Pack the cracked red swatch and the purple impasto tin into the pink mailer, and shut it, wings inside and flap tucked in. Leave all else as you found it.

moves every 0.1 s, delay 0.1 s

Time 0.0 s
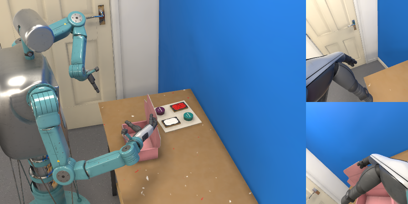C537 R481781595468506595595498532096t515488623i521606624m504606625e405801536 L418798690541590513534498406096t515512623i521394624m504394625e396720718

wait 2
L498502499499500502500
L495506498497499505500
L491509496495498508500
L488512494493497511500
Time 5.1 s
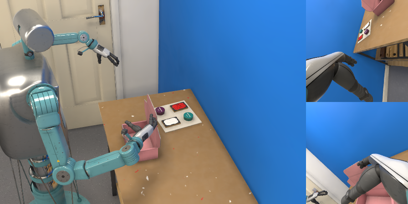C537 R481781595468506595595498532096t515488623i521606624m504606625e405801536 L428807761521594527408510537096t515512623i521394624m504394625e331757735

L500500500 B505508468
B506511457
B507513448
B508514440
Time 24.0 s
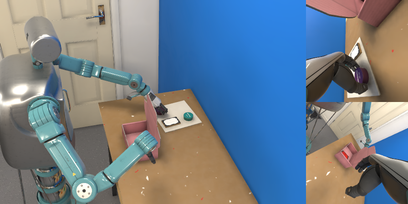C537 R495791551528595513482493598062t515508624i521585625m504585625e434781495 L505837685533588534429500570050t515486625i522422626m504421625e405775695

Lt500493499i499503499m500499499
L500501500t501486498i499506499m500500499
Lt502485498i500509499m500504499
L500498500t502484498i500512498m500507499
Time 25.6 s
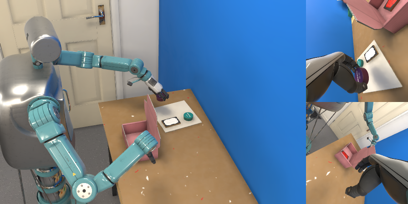C537 R495791551528595513482493598062t515508624i521585625m504585625e434781495 L507814686533588534429500570046t515485624i521424625m504424625e405766703

L458466486500495500500
L457471485500495500500
L457478483500495500500
L455486480499495501500
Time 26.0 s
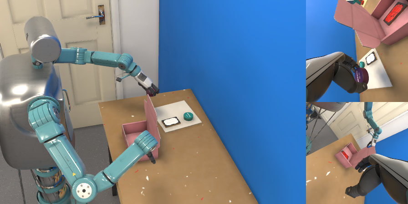C537 R495791551528595513481492598062t515508624i521585625m504585625e434781495 L491801681532588536424501565046t515485624i521424625m504424625e394764711

L452493477499495501500
L451499475500495501500
L459503472500494501500
L470506469500494501500
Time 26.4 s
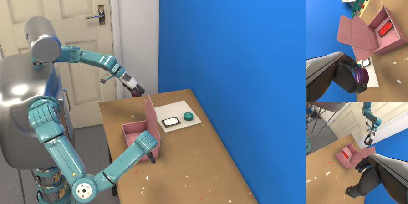C537 R495791551528595513481492598062t515508624i521585625m504585625e434781495 L471798672529588538420501560046t515485624i521424625m504424625e384765715

L487511464500495501500
L502515459500495500500
L513517456500495500500
L518518455500495500500
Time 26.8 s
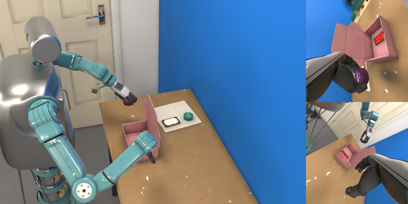C537 R495791551528595512482493598062t515508624i521585625m504585625e434781495 L464802657525588540415501553046t515485624i521424625m504424625e389774707

L520520456500496500500
L519522459500496500500
L516526467500497500500
L513531477500498500500e508509477
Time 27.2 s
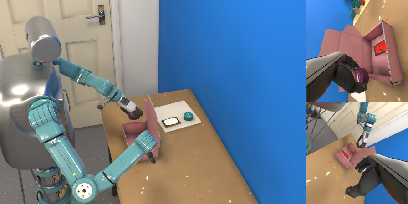C537 R495791551528595512482493598062t515508624i521585625m504585625e434781495 L472810638522588541412500547046t515485624i521424625m504424625e401783689

L510536489
L506538497
L502536500
L501531501
